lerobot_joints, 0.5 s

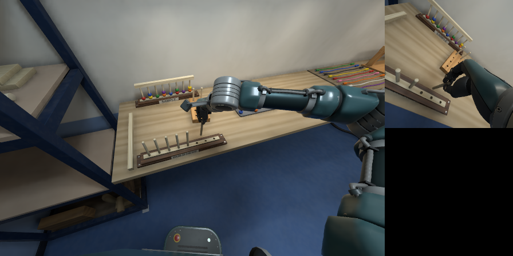R joints 101 41 -98 120 62 -68 66, 510 -21 1031, 1 -1 -100, 94 34 1, 1, tips 15 37 124, 24 53 125, 6 55 125, -10 41 60, -22 40 54. Torso joints 701. Base. Camera 131 1 1419, 65 4 -76, 5 -100 0
{"j1.pos": 100.9, "j2.pos": 41.3, "j3.pos": -97.9, "j4.pos": 119.9, "j5.pos": 62.3, "j6.pos": -67.9, "j7.pos": 66.0, "grip.pos": 1, "thumb_x.pos": 15.1, "thumb_y.pos": 37.5, "thumb_z.pos": 124.5, "index_x.pos": 23.6, "index_y.pos": 52.7, "index_z.pos": 125.0, "middle_x.pos": 6.0, "middle_y.pos": 54.8, "middle_z.pos": 125.1, "ring_x.pos": -9.8, "ring_y.pos": 41.4, "ring_z.pos": 59.6, "little_x.pos": -21.7, "little_y.pos": 40.3, "little_z.pos": 54.1, "t1.pos": 701.4, "forward.pos": 0.0, "left.pos": 0.0, "turn_left.pos": 0.0}

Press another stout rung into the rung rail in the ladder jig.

{"j1.pos": 100.9, "j2.pos": 42.4, "j3.pos": -97.2, "j4.pos": 126.6, "j5.pos": 61.4, "j6.pos": -71.2, "j7.pos": 70.7, "grip.pos": 0, "thumb_x.pos": 15.2, "thumb_y.pos": 42.0, "thumb_z.pos": 122.5, "index_x.pos": 22.9, "index_y.pos": 50.2, "index_z.pos": 124.2, "middle_x.pos": 5.6, "middle_y.pos": 51.4, "middle_z.pos": 124.3, "ring_x.pos": -9.9, "ring_y.pos": 41.6, "ring_z.pos": 59.9, "little_x.pos": -21.4, "little_y.pos": 40.3, "little_z.pos": 54.1, "t1.pos": 701.4, "forward.pos": 0.0, "left.pos": 0.1, "turn_left.pos": 0.0}
